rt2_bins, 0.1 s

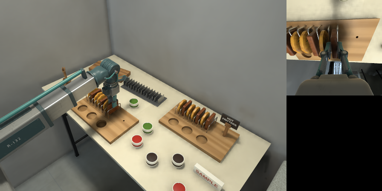R 699 28 873, 0 6 -100, 2 -100 -6, 17. Base. Camera 224 -673 1636, 54 54 -65, 70 -71 0

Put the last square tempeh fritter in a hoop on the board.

0 128 128 137 128 128 128 204 128 128 128
